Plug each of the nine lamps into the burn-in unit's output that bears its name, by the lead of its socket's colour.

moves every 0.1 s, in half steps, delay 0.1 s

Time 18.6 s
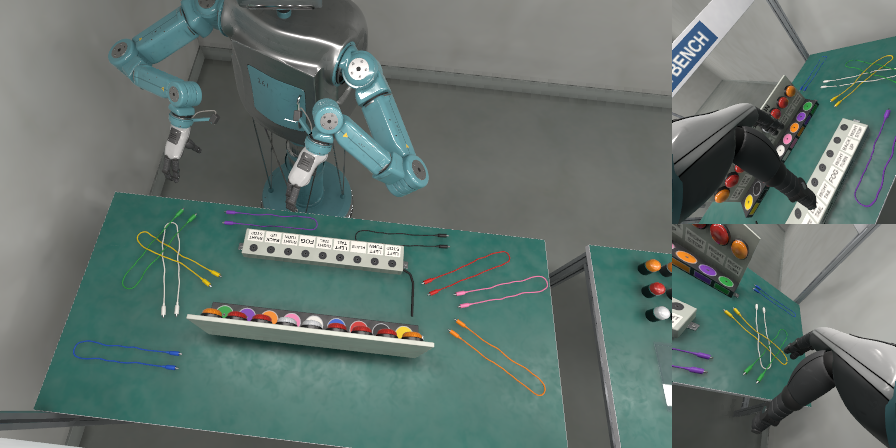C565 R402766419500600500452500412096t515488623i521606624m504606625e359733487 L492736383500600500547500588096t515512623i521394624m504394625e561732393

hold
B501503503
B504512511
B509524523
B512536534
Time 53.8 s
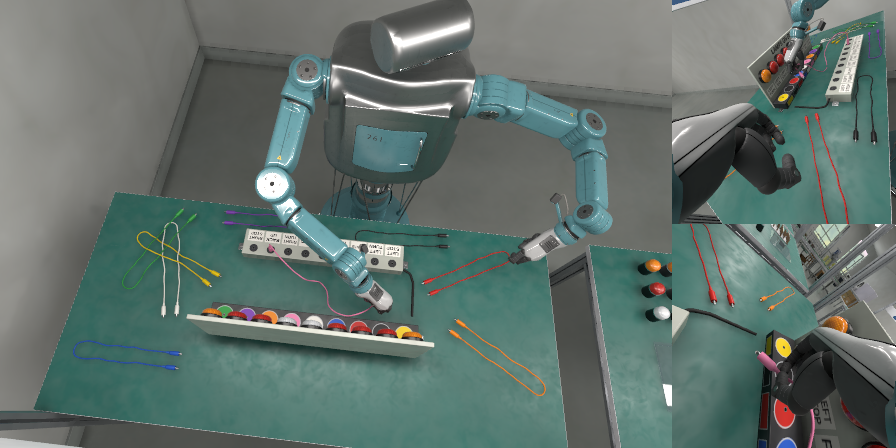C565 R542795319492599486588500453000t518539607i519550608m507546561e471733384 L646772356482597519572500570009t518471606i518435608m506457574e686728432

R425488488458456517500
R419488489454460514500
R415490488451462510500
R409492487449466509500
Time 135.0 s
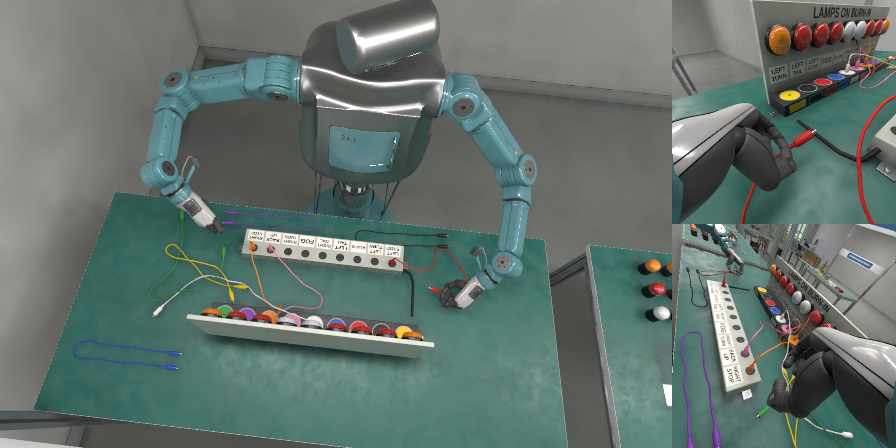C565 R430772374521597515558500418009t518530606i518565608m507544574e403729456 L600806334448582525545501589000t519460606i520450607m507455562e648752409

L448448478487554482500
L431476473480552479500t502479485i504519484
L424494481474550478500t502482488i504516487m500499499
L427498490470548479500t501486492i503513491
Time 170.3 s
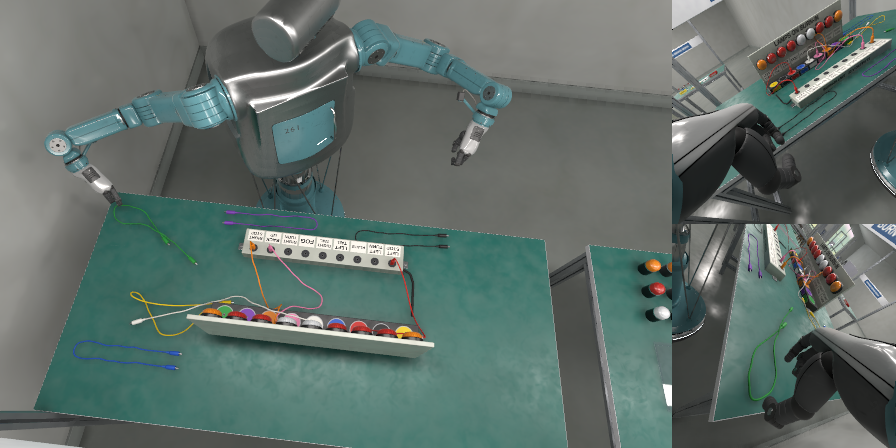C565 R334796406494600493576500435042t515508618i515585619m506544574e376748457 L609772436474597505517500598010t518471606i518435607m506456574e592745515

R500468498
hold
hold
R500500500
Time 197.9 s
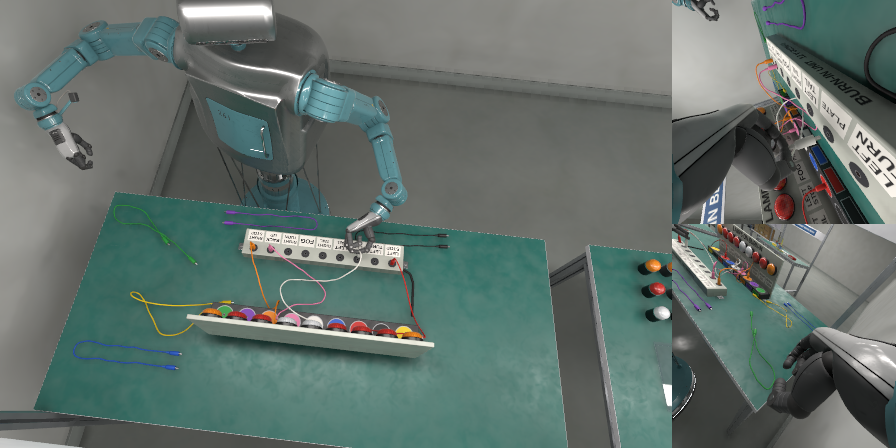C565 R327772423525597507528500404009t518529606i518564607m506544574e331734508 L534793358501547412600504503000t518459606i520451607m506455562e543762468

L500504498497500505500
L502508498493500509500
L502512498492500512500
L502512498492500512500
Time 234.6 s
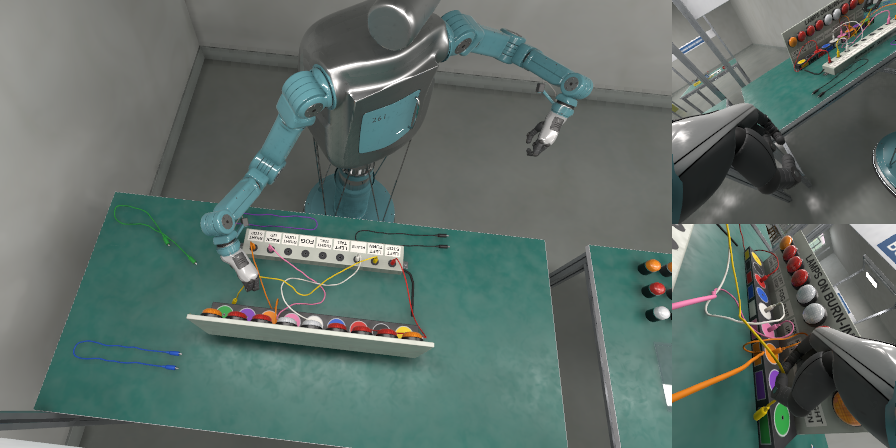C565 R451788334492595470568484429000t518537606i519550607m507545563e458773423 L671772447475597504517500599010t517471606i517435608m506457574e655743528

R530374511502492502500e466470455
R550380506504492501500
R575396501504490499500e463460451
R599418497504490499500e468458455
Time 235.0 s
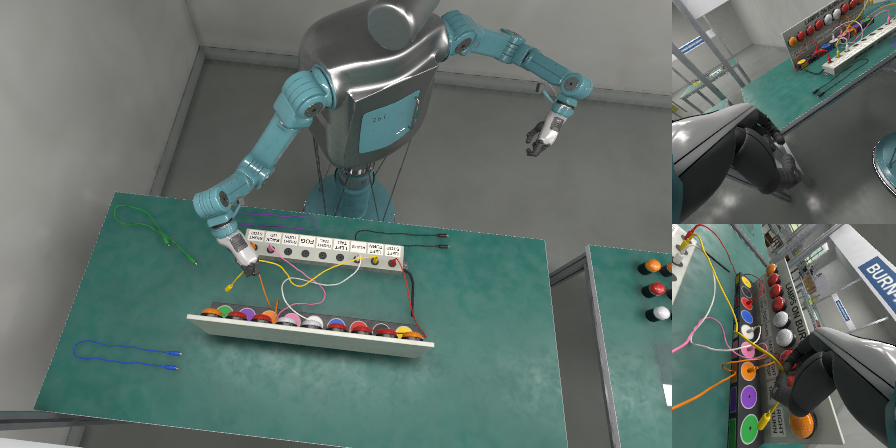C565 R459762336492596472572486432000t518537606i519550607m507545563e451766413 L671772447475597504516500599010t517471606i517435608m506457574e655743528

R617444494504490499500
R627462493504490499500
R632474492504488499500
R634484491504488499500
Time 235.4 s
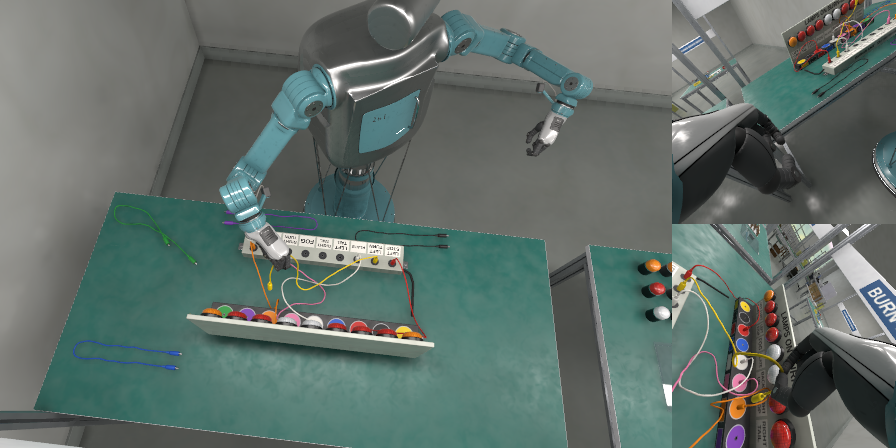C565 R484751335493596474577489437000t518537606i519550607m507545563e450759402 L671772447475597504517500599010t517471606i517435608m506457574e655743528

R634490491506488499500e538482435
R635496493506488499500e554486434
R637498493504488497500e565490438
R637502493504488497500e575492443
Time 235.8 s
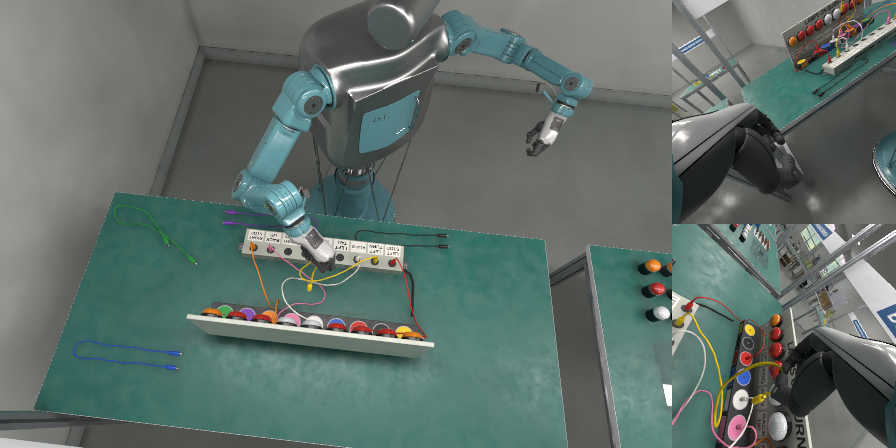C565 R511749334494597478582492443000t518537606i519550607m507545563e460755388 L671772447475597504517500599010t517471606i517435608m506457574e655743528

R637504495504488499500e589494448
R637508497504486499500e598496455
R640510498506486499500
R640514498506488499500
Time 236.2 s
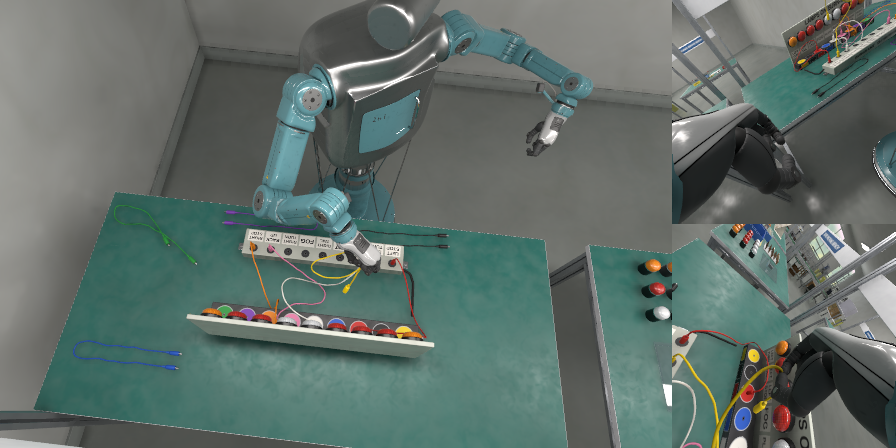C565 R539751333495598481586494450000t518537606i519550607m507545563e479754378 L671772447475597504517500599010t517471606i517435608m506457574e655743528

R638516501504488499500
R637520505504488499500
R637526505504488497500
R635534507504488499500
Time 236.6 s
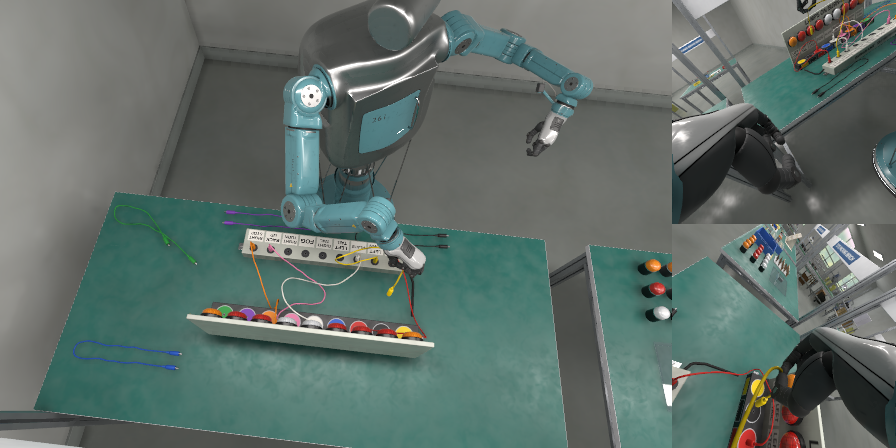C565 R567754334496599485590497456000t518537606i519550607m507545563e499751375 L671772447475597504517500599010t517471606i517435608m506457574e655743528

R630546510504488499500
R624560513504488499500e573486510
R610578516504490499500e547482504
R589598519504490499500e537496512
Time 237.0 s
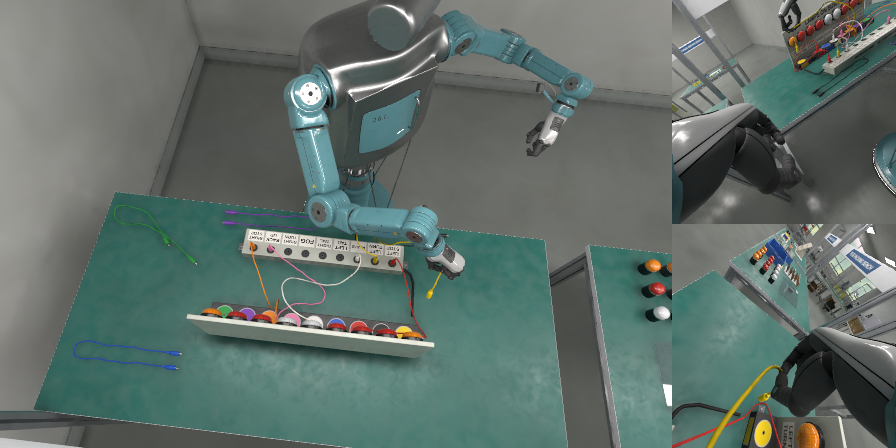C565 R592765336496599488593499463000t518537606i519550607m507545563e514748376 L671772447475597504517500599010t517471606i517435608m506457574e655743528

R567614525504490497500e531520527
R550622534504492497500
R538624542502494500500
R527622554502496500500
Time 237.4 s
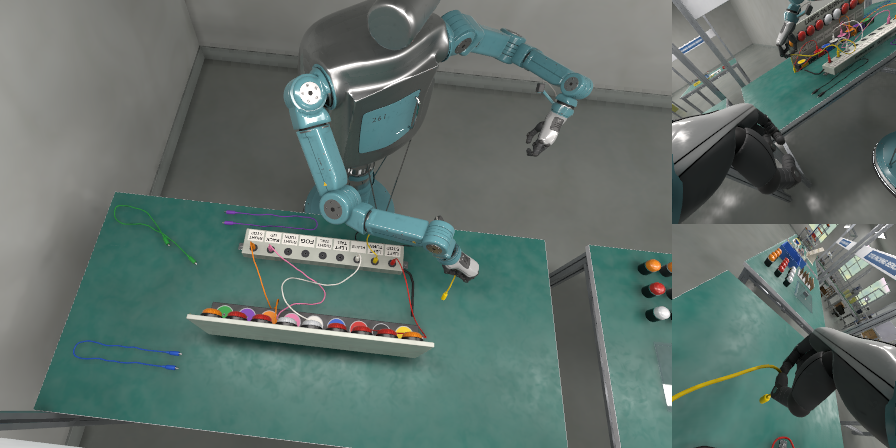C565 R605788342497600491595500469000t518537606i519550607m507545563e520753383 L671772447475597504517500599010t517471606i517435608m506457574e655743528

R522612559
R518600556500498498500
R514582546
R512562536
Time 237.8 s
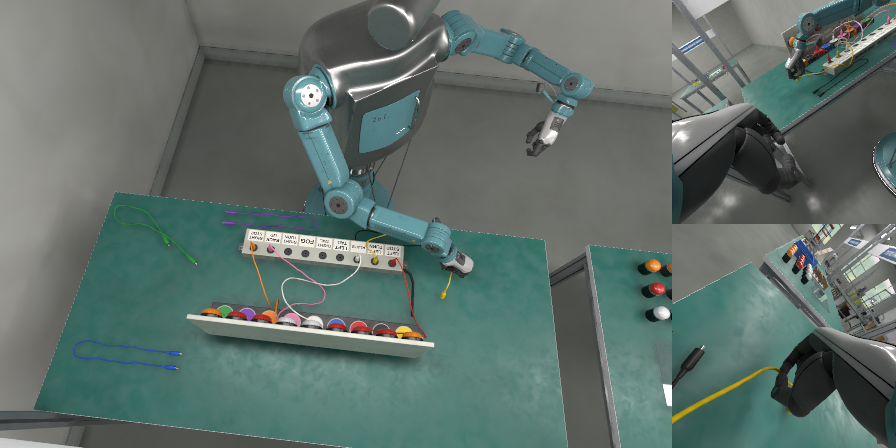C565 R609810353497600492596500470000t518537606i519550607m507545563e522760391 L671772447475597504517500599010t517471606i517435608m506457574e655743528

R508538523
R504516511
R500504502
hold
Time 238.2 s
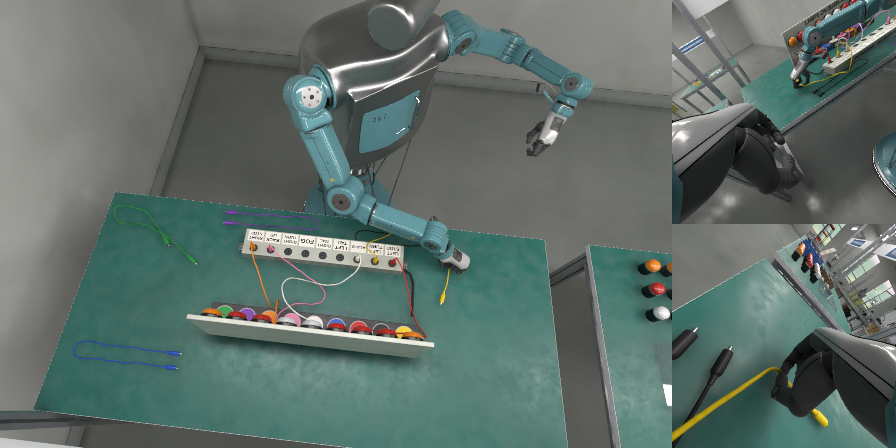C565 R611817357497600492596500470000t518537606i519550607m507545563e522762394 L671772447475597504517500599010t517471606i517435608m506457574e655743528

hold
hold
hold
hold
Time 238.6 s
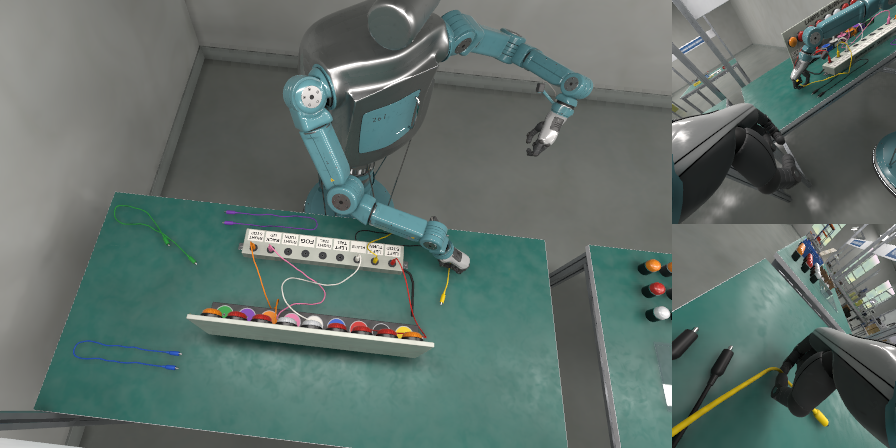C565 R611817357498600492596500470000t518537606i519550607m507545563e522762394 L671772447475597504517500599010t517471606i517435608m506457574e655743528

R498498498
hold
hold
hold
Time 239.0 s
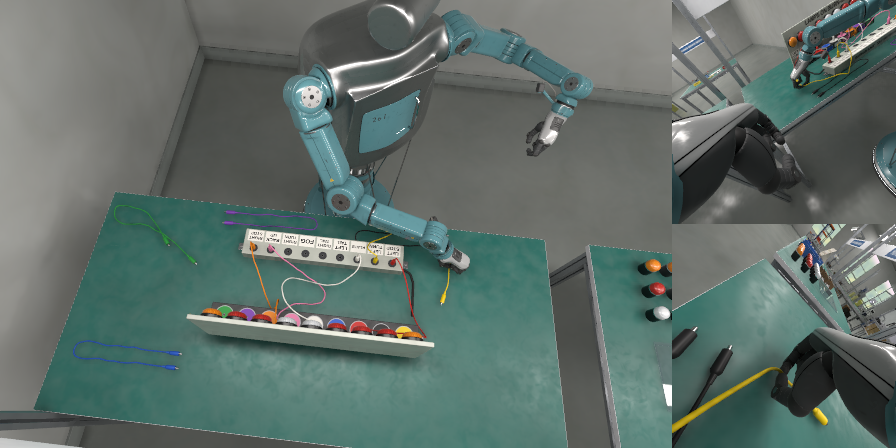C565 R611817357498600492596500470000t518537606i519550607m507545563e522762394 L671772447475597504517500599010t517471606i517435608m506457574e655743528

hold
hold
R500492500t500506498i501495498
R500482500t499498504i499505504m500500502
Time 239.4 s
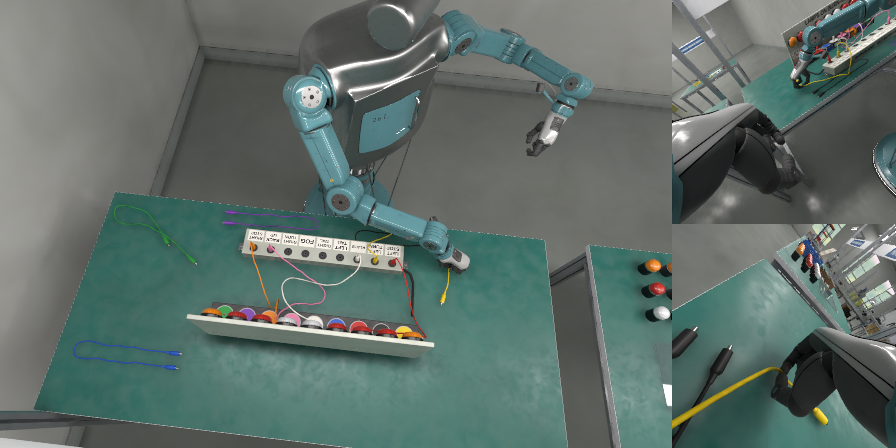C565 R611817357498600492596500470000t518537606i519550607m507545563e522762394 L671772447475597504517500599010t517471606i517435608m506457574e655743528

R500474500t498482510i497523510m499498507
R500474500t496473511i496533510m499500508
R500482500t498476507i497529506m500500506
Rt499485503m500500506
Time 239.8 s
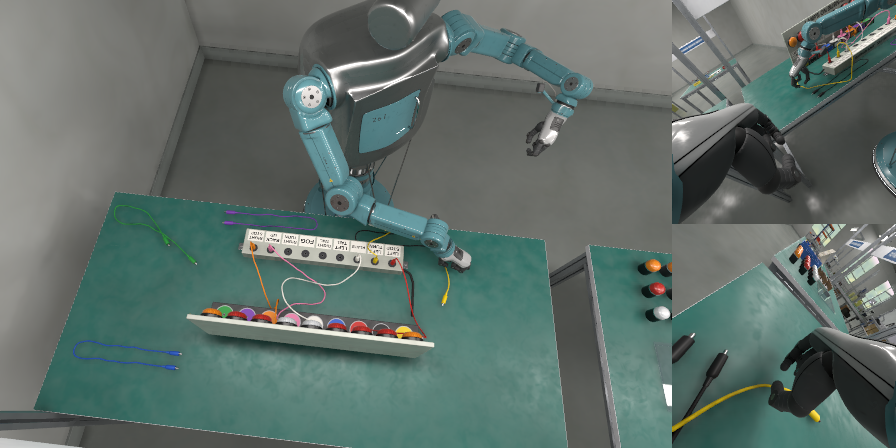C565 R611812357498600491596500470027t515518617i516576618m506544570e521762393 L671772447475597504517500599010t517471606i517435608m506457574e655743528

Rt500493500
Rt500497500
hold
hold
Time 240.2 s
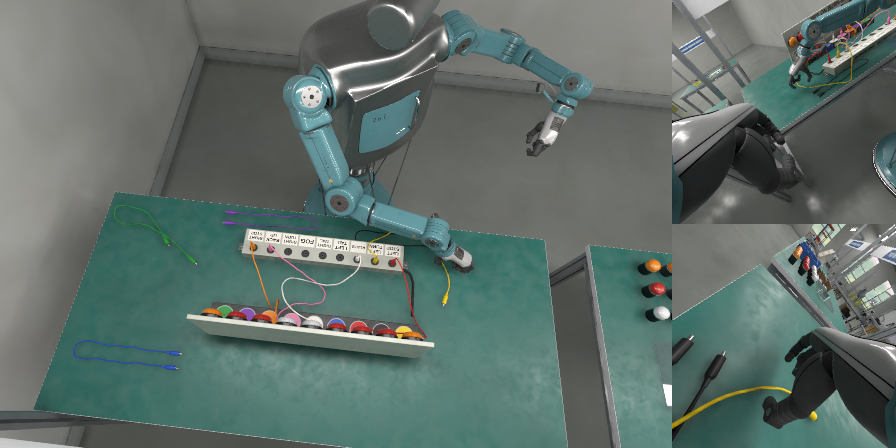C565 R611811357498600492596500470042t515508618i515586618m506543574e521761392 L671772447475597504517500599010t517471606i517435608m506457574e655743528

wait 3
R500498500
R500486500
R500472500
R500458500
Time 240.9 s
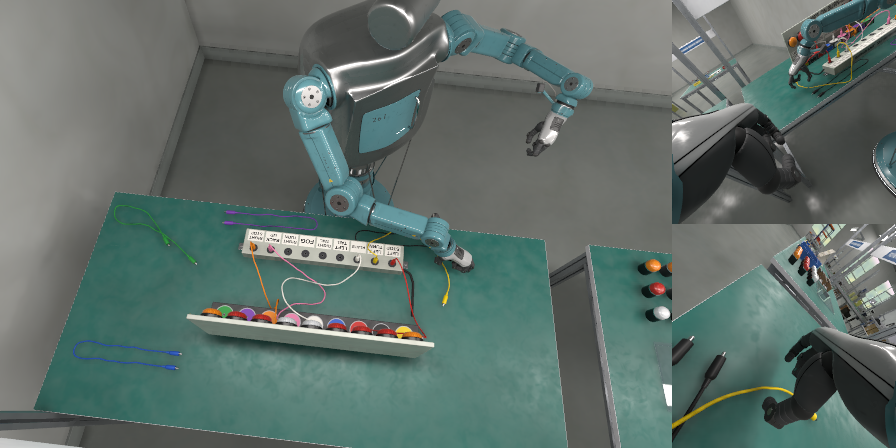C565 R611810357498600492596500470042t515508618i515586618m506543574e521761392 L671772447475597504517500599010t517471606i517435608m506457574e655743528

R500448500
R500446500
R500448500
R500458500
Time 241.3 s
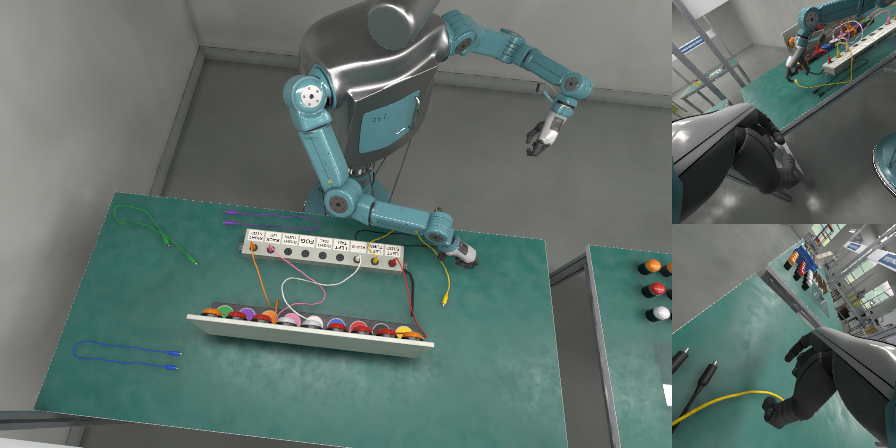C565 R611799357498600492596500470042t515508618i515586618m506543574e521759390 L671772447475597504517500599010t517471606i517435608m506457574e655743528

R500472500
R500486500
hold
hold
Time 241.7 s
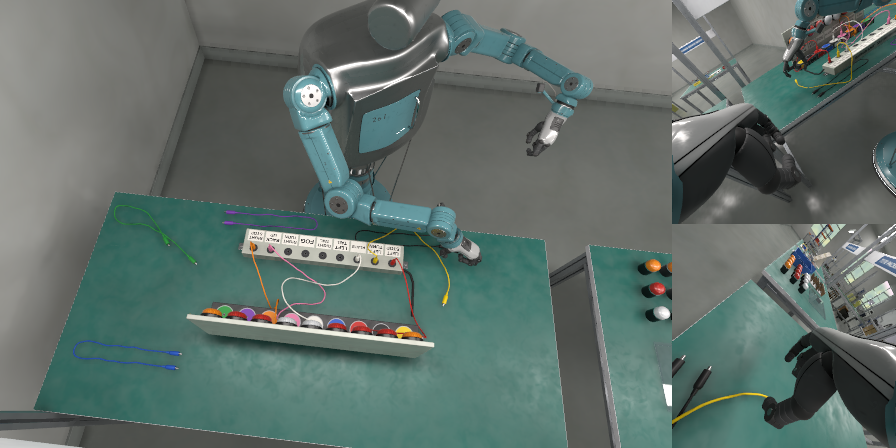C565 R611794357498600492595500470042t515508618i515586618m506543574e521758389 L671772447475597504517500599010t517471606i517435608m506457574e655743528

hold
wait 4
R480496499t500505493i500494492 L493502483500494500500
R455492496t502511488i501489489 L486504466500488500500
R419486491t502511490i501489491e423512477 L479506449500472500500
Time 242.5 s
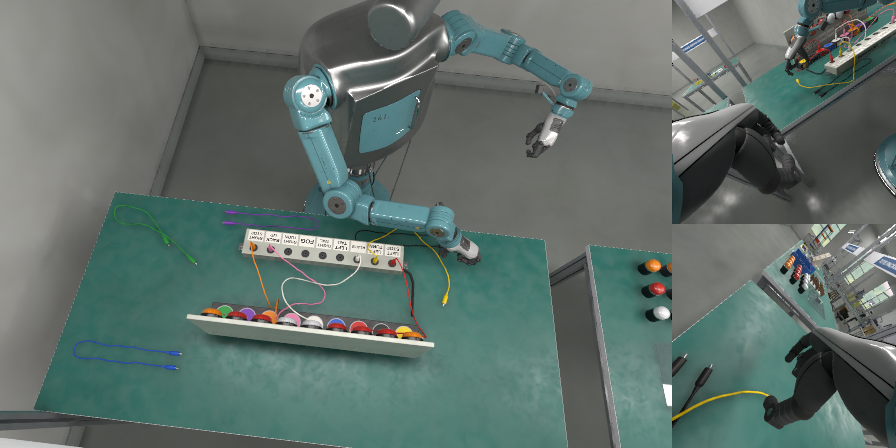C565 R606793357498600491596500470033t515513612i516579612m506543574e517760388 L670773444474597503513500599010t517471606i517435608m506457574e655744527

R395482490t501510494i501490496e400510472 L477508437500456502500
R378478488502500500500t501509498i501491499 L474508433498444502500
R372476487504500499500t501510500i501495500 L472506434498440502500
R368476486506500501500t501507500i501495500 L473506436499438504500
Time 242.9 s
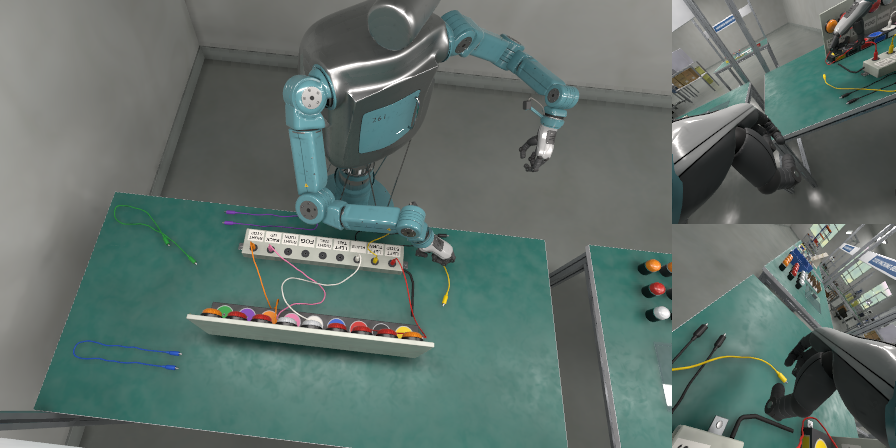C565 R579788354499600492595499470014t517527607i517568608m506543574e495762384 L664774429474596492471500596010t517471606i517435608m506457574e654748524

R368476486508500501500t499495500i500499500m500500499 L475508437497438507500e481544461
R368476486510502498500t500497499i501495499m500500497 L478508441495438507500e473554450
R368476486512502498500t500499500i500498500m500501500 L478506443493438507500
R368476486514502498500t501503500m500500501 L478506443491438508500
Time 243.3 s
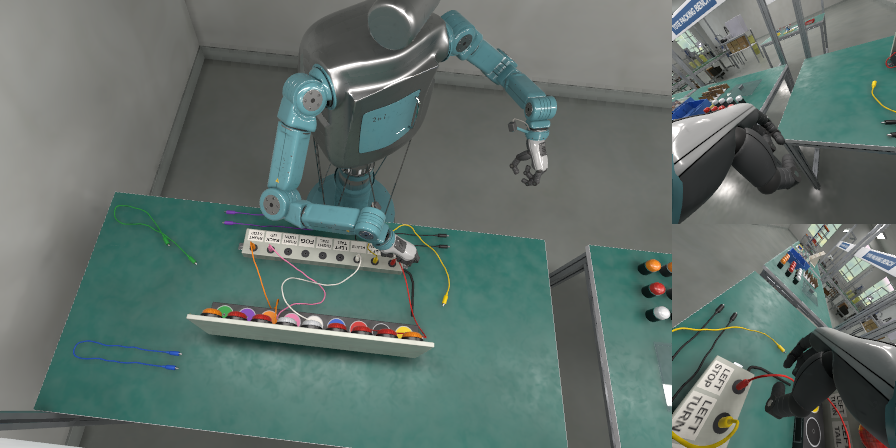C565 R555784352500600498595500469014t517525606i518564607m506544573e470758385 L660776417475595479437500578010t517471606i517435608m506457574e649758514

R368474486515502495500t501504500 L478506443491438508500
R368474486517502495500t500501499i500499499 L476508443489438508500
R368476486517502495500t500503499i500496499m500500498e401442535 L476506441487438506500
R370476486517502495500t499500500i500499500m500501500e413442539 L476508441487438504500
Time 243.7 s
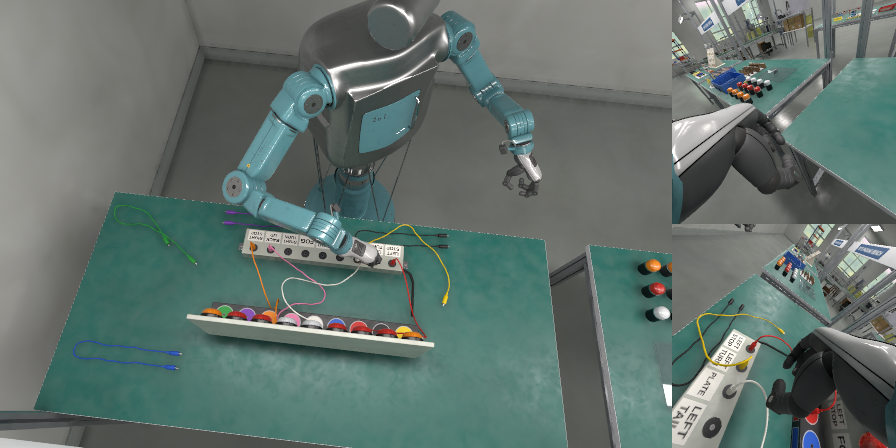C565 R528778350504600509595500468010t517528606i518563607m506543574e447747391 L655777404482591462410500543010t517471606i517435608m506457574e639769498

R374476487519502495500t500502500i500498500m500500499e428448541 L478508441485440505500
R387478489517502495500i499502501m500500501 L475508439482440503500
R401482491515502495500i500502500m500500501 L475508437482442501500e433516418
R424488493512502498500 L475508439484448499500e459500426
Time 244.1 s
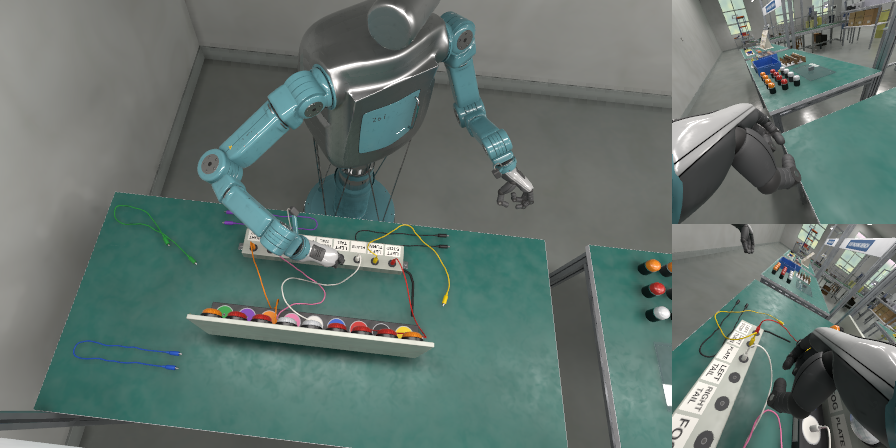C565 R505773348508597521594499467008t517530606i518564608m506543574e435738399 L650778391499585447400499501010t517471606i517435608m506457574e625775480

R446492495508500499500i500501500 L479506447486458498500e473492438
R473496498 L485504460489468498500e474492452
L489504471491478497500
L493502483496488499500
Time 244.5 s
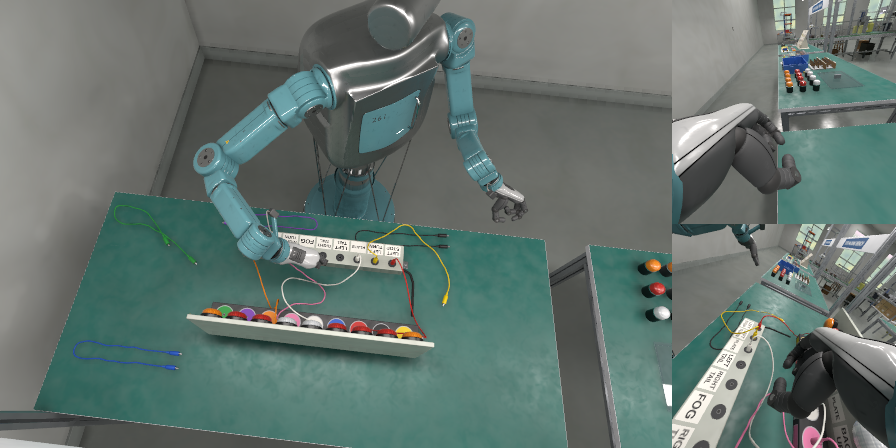C565 R498772347509597524594499467009t517530606i518564608m506544574e433738401 L647779382514580442403500477010t517471606i517435608m506457574e619773470

hold
hold
R500500500
hold
B500501497
